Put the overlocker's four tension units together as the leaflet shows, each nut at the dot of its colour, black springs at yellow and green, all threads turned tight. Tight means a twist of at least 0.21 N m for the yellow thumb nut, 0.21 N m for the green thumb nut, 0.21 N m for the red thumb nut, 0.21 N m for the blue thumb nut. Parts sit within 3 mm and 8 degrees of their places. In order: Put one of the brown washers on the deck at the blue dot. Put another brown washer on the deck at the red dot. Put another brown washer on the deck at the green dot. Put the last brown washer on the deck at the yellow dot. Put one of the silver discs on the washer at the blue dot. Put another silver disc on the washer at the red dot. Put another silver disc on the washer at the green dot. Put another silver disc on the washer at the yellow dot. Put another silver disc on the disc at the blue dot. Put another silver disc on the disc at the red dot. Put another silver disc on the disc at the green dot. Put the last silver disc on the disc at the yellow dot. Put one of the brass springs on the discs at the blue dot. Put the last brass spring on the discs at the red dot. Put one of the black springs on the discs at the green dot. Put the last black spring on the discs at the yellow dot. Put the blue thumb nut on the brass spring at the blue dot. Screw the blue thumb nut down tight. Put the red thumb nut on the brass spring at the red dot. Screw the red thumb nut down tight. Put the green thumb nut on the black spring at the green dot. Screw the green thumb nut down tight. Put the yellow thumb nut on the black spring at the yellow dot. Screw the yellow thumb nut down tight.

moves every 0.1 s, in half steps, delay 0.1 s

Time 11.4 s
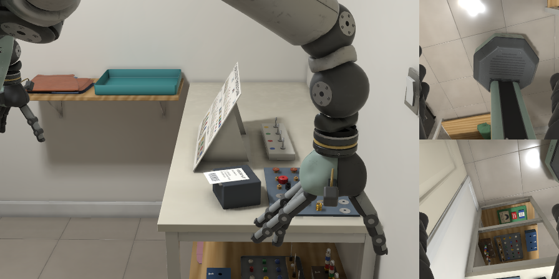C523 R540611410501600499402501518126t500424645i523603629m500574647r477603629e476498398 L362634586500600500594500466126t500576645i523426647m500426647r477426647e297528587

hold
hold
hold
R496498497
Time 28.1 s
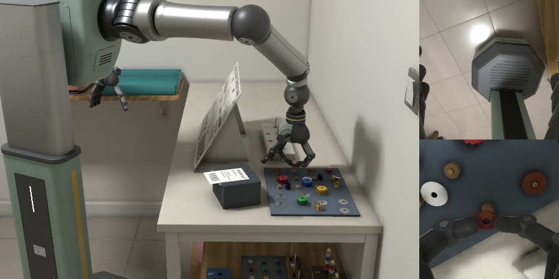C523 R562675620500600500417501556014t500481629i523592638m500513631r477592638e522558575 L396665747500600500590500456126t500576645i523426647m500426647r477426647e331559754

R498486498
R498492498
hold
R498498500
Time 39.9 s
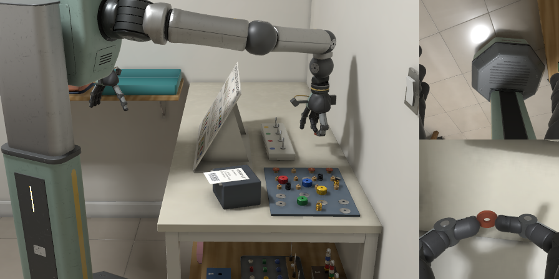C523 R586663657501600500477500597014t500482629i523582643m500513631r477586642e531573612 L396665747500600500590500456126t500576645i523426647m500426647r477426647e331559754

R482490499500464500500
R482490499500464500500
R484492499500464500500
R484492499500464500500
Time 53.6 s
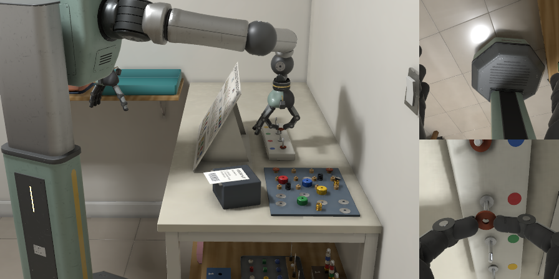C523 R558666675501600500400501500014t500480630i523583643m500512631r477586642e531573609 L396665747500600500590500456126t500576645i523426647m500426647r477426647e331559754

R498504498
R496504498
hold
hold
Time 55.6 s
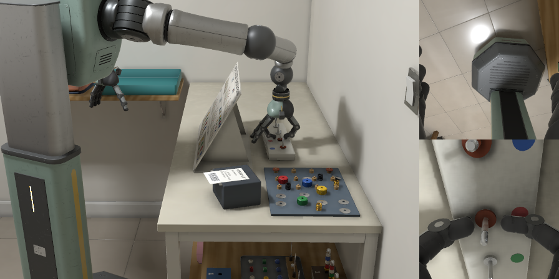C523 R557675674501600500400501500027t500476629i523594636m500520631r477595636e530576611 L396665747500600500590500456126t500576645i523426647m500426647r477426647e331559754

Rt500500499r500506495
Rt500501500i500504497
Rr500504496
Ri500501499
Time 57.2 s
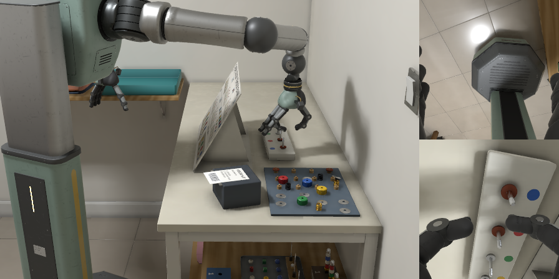C523 R565662658500600500404501472030t500476629i523602629m500523631r477599633e530569598 L396665747500600500590500456126t500576645i523426647m500426647r477426647e331559754

R489506428500464500500
R475506427500464500500
R461506420500468500500
R446506414500474500500
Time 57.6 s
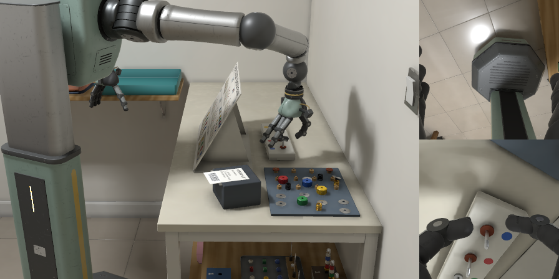C523 R563664642500600500415500447030t500476629i523602629m500523631r477602629e527564586 L396665747500600500590500456126t500576645i523426647m500426647r477426647e331559754

R442508414500486500500
R443514418
R453524436e474478457
R466534453
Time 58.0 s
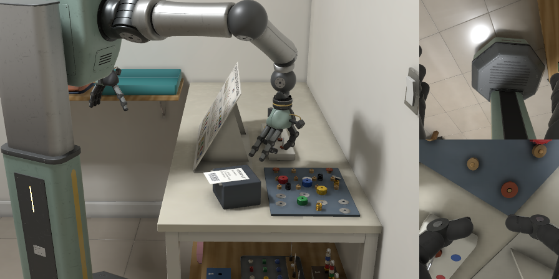C523 R551667624501600500420500439030t500476629i523602629m500523631r477603629e520555572 L396665747500600500590500456126t500576645i523426647m500426647r477426647e331559754

R483532477
R494524490
R498512498
hold
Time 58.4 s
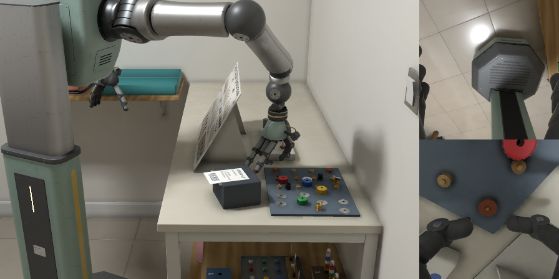C523 R548674620500600500420500440030t500476629i523602629m500523631r477603629e518554569 L396665747500600500590500456126t500576645i523426647m500426647r477426647e331559754

hold
hold
R496504500
R496510498
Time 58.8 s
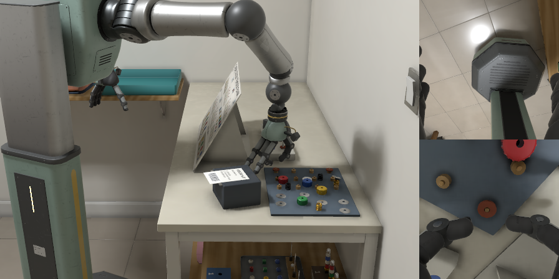C523 R548674620500600500420500440030t500476629i523602629m500523631r477603629e518554569 L396665747500600500590500456126t500576645i523426647m500426647r477426647e331559754

R498516498
R498520498
R498518500
R498510500
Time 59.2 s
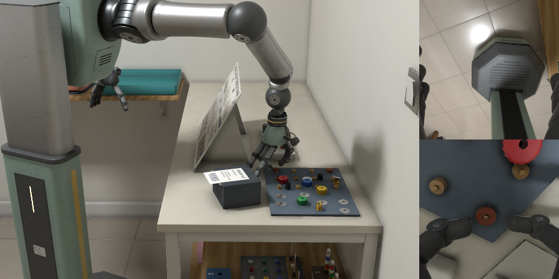C523 R548678619500600500420500440030t500476629i523602629m500523631r477603629e519556571 L396665747500600500590500456126t500576645i523426647m500426647r477426647e331559754

R496504498
hold
R498498500
Rt500501500m500498500
Rt500505500m500495500
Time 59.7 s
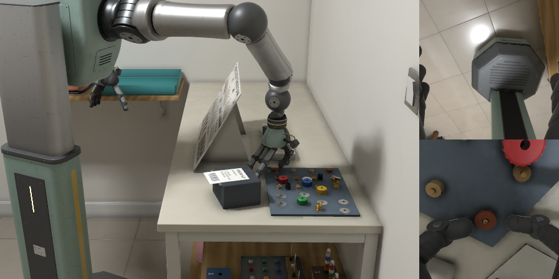C523 R548680619500600500420500440030t500476629i523602629m500523631r477603629e520556571 L396665747500600500590500456126t500576645i523426647m500426647r477426647e331559754

hold
Rm500495500
Rt500503500m500495500
Rm500495500
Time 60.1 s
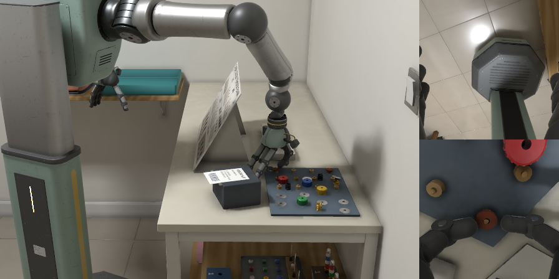C523 R548680620500600500420500440021t500480629i523602629m500519631r477603629e520556571 L396665747500600500590500456126t500576645i523426647m500426647r477426647e331559754

Rt500503500m500495500
Rt500503500m500495500
Rt500504500m500495500
Rt500500499m500499499
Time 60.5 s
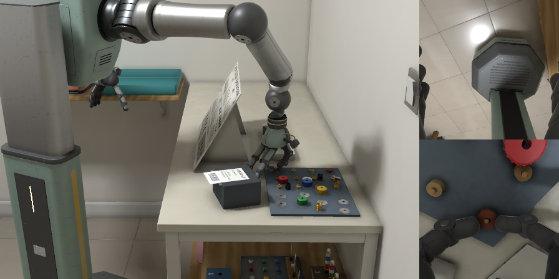C523 R548680620500600500420500440014t500482630i523602629m500513631r477603629e520556571 L396665747500600500590500456126t500576645i523426647m500426647r477426647e331559754

Rt500502498i500497503m500495497r500498502
Rt500503497i500494505m500494496r500494505
Rt500504498
R498492498i500494505m500494497r500494505
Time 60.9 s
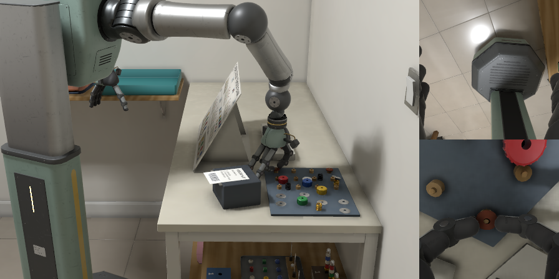C523 R548680620500600500420500440014t500481629i523599632m500513631r477600632e520556571 L396665747500600500590500456126t500576645i523426647m500426647r477426647e331559754

R498482498i500494505r500494505
R498476500i500493505r500494505
R496474498i500495503
R498474500
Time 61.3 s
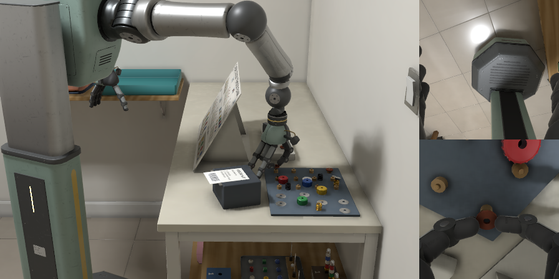C523 R548676620500600500420500440014t500481629i523591638m500513631r477593637e519555570 L396665747500600500590500456126t500576645i523426647m500426647r477426647e331559754

R498478498i500497502
Ri500494503
hold
R498498500
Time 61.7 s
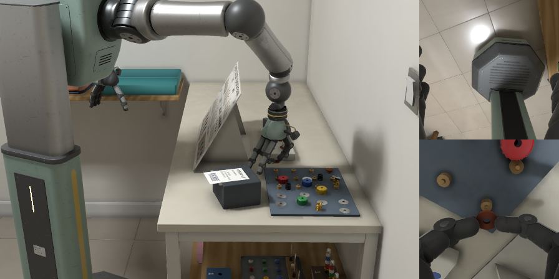C523 R548673619500600500420500440014t500481629i523586641m500513631r477591639e518554569 L396665747500600500590500456126t500576645i523426647m500426647r477426647e331559754

Ri500497502
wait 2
Re504490508
Re506484512
Re507484514
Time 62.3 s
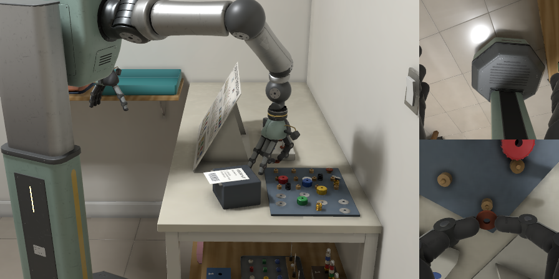C523 R548673620500600500420500440014t500481629i523582643m500513631r477591639e518553569 L396665747500600500590500456126t500576645i523426647m500426647r477426647e331559754

R498496500e507484516
R498496500e507482516
Re507484516
hold
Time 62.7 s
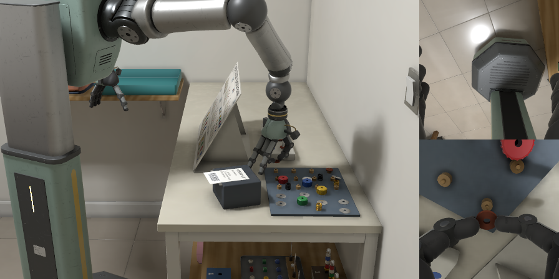C523 R548673620500600500420500440014t500481629i523582643m500513631r477591639e519549572 L396665747500600500590500456126t500576645i523426647m500426647r477426647e331559754

Re504488512
Re507484518
Re507486518
Re507484520
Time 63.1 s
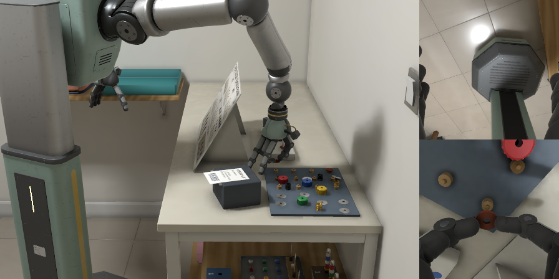C523 R548673619500600500420500440014t500481629i523582643m500513631r477591639e520545575 L396665747500600500590501456126t500576645i523426647m500426647r477426647e331559754

Re507482522
Re507486522
R498498500e507486522
Re507484526
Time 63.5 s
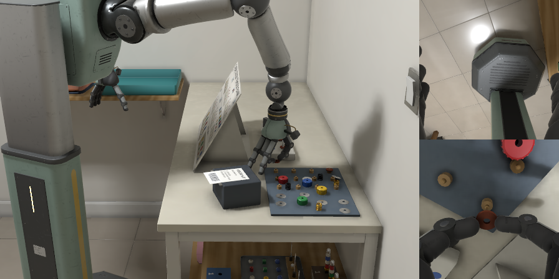C523 R548673619500600500420500440014t500481629i523582643m500513631r477591639e522541579 L396665747500600500590500456126t500576645i523426647m500426647r477426647e331559754

R498496500e505480524
Re505482526
R498494500500498500500e505480528
R496486500e501480520
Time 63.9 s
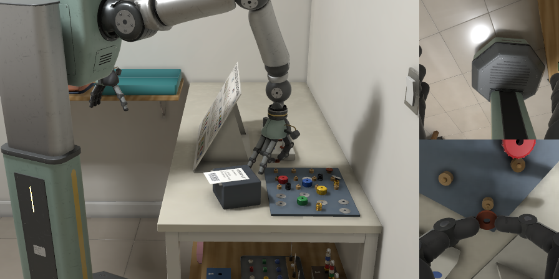C523 R548673620500600500420500440014t500481629i523582643m500513631r477591639e523537584 L396665747500600500590500456126t500576645i523426647m500426647r477426647e331559754

R496470498
R496448498
R498428498
R498408502500504500500
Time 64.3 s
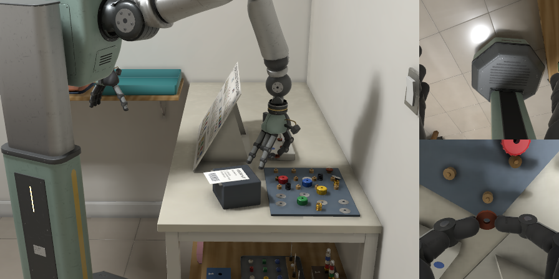C523 R548667620500600500420500439014t500481629i523582643m500513631r477591639e521530587 L396665747500600500590501456126t500576645i523426647m500426647r477426647e331559754

R501404514500508500500
R512414540500516500500
R521436567500522500500
R528466587500528500500
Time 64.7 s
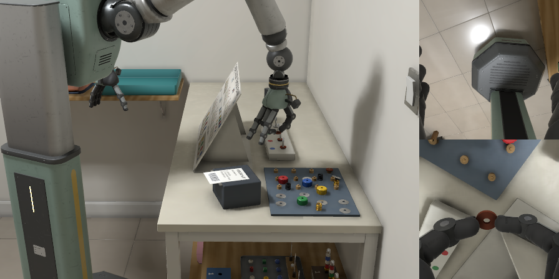C523 R549648624501600500417501445014t500481629i523582643m500513631r477591639e514516588 L396665747500600500590500456126t500576645i523426647m500426647r477426647e331559754

R528490597500532500500e538538544
R522502601500534500500e540542556
R514504601500534500500e537540565
R508502604502534500500e527530575
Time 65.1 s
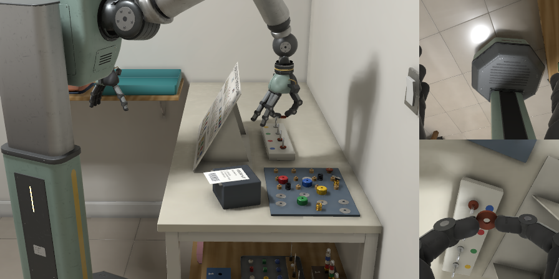C523 R555644641500600500407500462014t500481629i523582643m500513631r477591639e521522596 L396665747500600500590501456126t500576645i523426647m500426647r477426647e331559754

R504498606502532498500e520520585
R500498608502530498500e512512596
R497502608502526500500e506512600
R496508604502518500500
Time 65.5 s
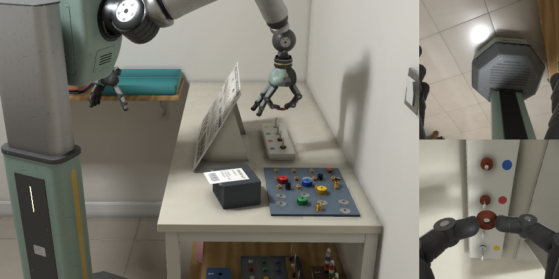C523 R558644667501600500401500490014t500481629i523582643m500513631r477591639e525527614 L396665747500600500590501456126t500576645i523426647m500426647r477426647e331559754

R496518598502512500500
R496540586
R497562562
R497570530
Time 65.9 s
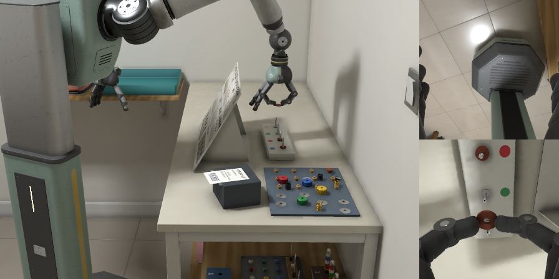C523 R557650688500600500400500500014t500481629i523582643m500513631r477591639e525532635 L396665747500600500590500456126t500576645i523426647m500426647r477426647e331559754

R498566508
R498546498e501530524
R498526496e499516518
hold
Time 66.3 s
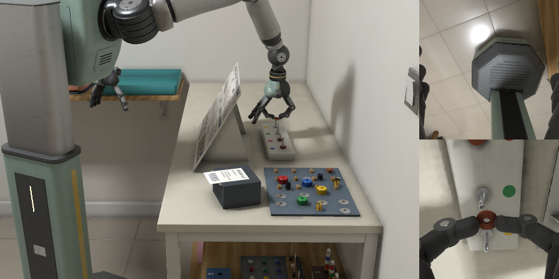C523 R558663692500600500400500500014t500481629i523582643m500513631r477591639e525540643 L396665747500600500590500456126t500576645i523426647m500426647r477426647e331559754

hold
hold
R498498498
R500498496
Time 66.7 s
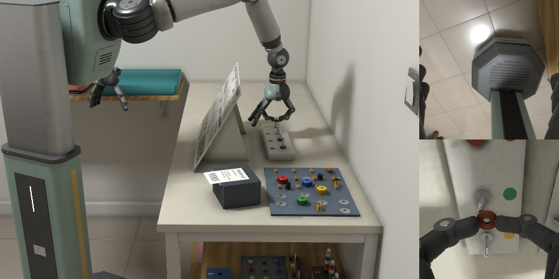C523 R558665692500600500400500500014t500481629i523582643m500513631r477591639e525541643 L396665747500600500590500456126t500576645i523426647m500426647r477426647e331559754

R504498492
R508498490
R506500494
R500502498
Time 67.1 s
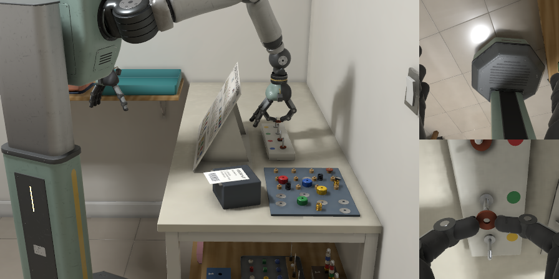C523 R559665691500600500400500500014t500481629i523582643m500513631r477591639e525541643 L396665747500600500590500456126t500576645i523426647m500426647r477426647e331559754

R496502498
R496502498
R498502498
R498504500
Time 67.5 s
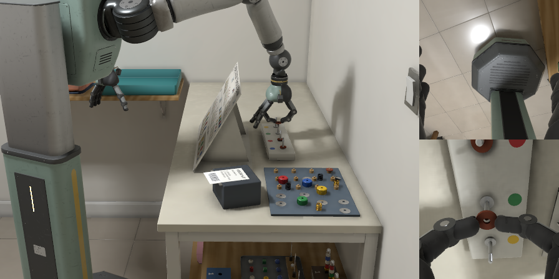C523 R559666691500600500400500500014t500481629i523582643m500513631r477591639e526542643 L396665747500600500590500456126t500576645i523426647m500426647r477426647e331559754

R498504500e493500518
R498504498e493500520
hold
hold
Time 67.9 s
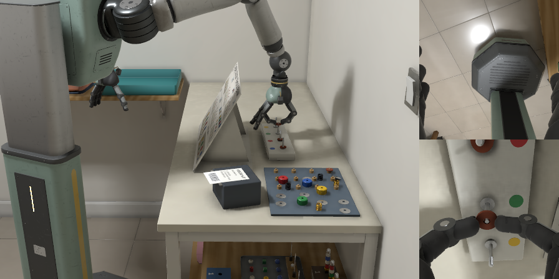C523 R559667691500600500400500500014t500481629i523582643m500513631r477591639e525541645 L396665747500600500590500456126t500576645i523426647m500426647r477426647e331559754

hold
R496512500e484496539
R496520500e467488569
R498512498e467488565
R498500498e478494541
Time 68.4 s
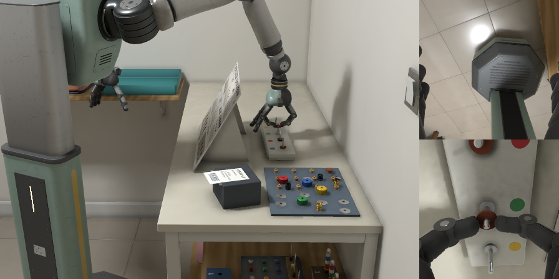C523 R559670691500600500400500500014t500481629i523582643m500513631r477591639e521540652 L396665747500600500590501456126t500576645i523426647m500426647r477426647e331559754

Re489500520
hold
hold
hold
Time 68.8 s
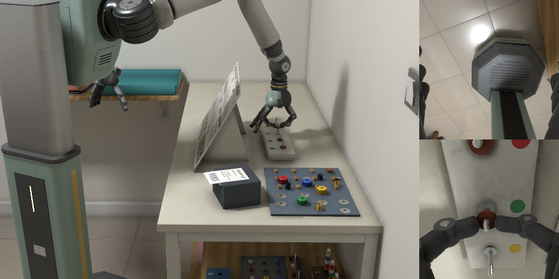C523 R559670691501600500400501500014t500481629i523582643m500513631r477591639e518538657 L396665747500600500590500456126t500576645i523426647m500426647r477426647e331559754

R498500498
R498506498e500514504 L498508498e504510500
R498518498e500526504 L498520498e502522500
R498524498e500532504 L498524498e502528500
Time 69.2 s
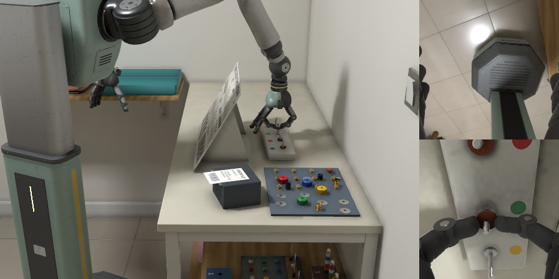C523 R559672691501600500400501500014t500481629i523582643m500513631r477591639e518539657 L396666747500600500590500456126t500576645i523426647m500426647r477426647e331560754

R498516498e498524506 L498516500
Re498512506
hold
hold
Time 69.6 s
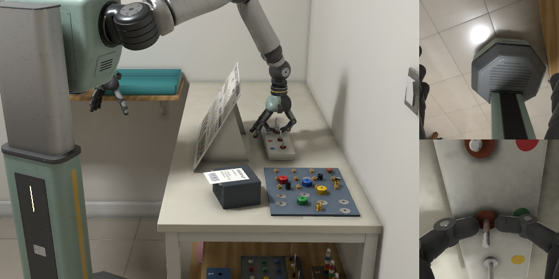C523 R559675691500600500400500500014t500481629i523582643m500513631r477591639e518543657 L396669747500600500590500456126t500576645i523426647m500426647r477426647e331564754

hold
hold
Rt500502499m500497499
Rt500499500m500499500
Rm500501500
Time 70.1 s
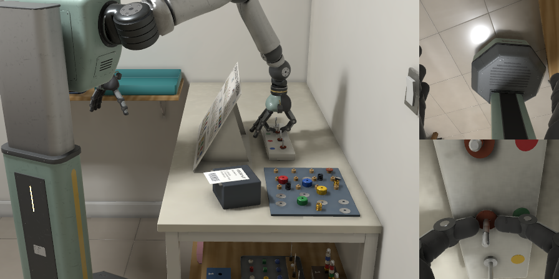C523 R559675691501600500400501500014t500481629i523582643m500513631r477591639e518543657 L396669747500600500590500456126t500576645i523426647m500426647r477426647e331564754

hold
Rt500498500i500503499m500503500r500501499
Rt500495500i500511493m500507500r500506495
Rt500493500i500515490m500509500r500507495
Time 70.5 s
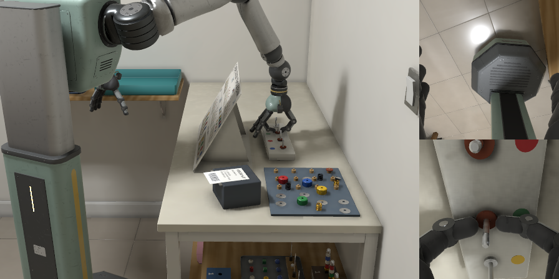C523 R559675691501600500400501500017t500480629i523584643m500515631r477591639e518543657 L396669747500600500590500456126t500576645i523426647m500426647r477426647e331564754

Rt500495500i500513491r500509493
Rt500498500i500511492r500507494
hold
Ri500504497r500502498
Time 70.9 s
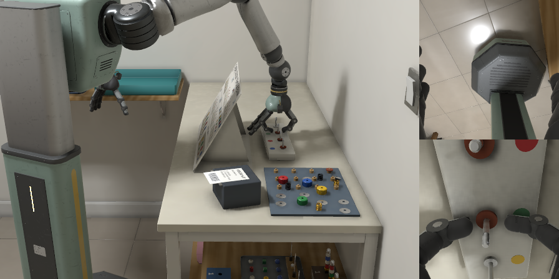C523 R559675691501600500400501500030t500475629i523600632m500522631r477600631e518543657 L396669747500600500590500456126t500576645i523426647m500426647r477426647e331564754

Rr500504496
Rr500503497
Rr500504496
Ri500501499
Rr500504496
hold
R498492498 L498494498
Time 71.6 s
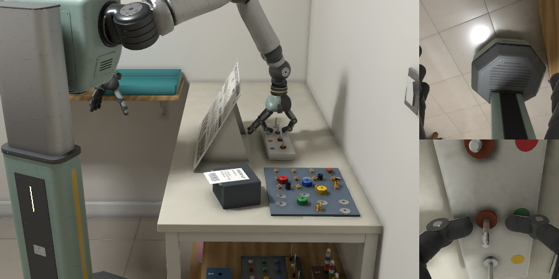C523 R559675691501600500400501500030t500475629i523602629m500523631r477599632e518543657 L396669747500600500590500456126t500576645i523426647m500426647r477426647e331564754

R498480498e500488502 L498480498e504482500
R498464498e500474502 L498466498e504466500
R496458500e500468502 L498460498e504464500
R496466498e500474504 L498468498e504470500
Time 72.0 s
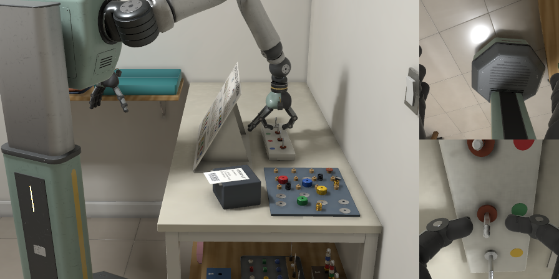C523 R559671691501600500400501500030t500475629i523603629m500523631r477599633e518539657 L396665747500600500590500456126t500576645i523426647m500426647r477426647e331560754

R498482498e500488506 L498482500e504482500
hold
hold
R498496500
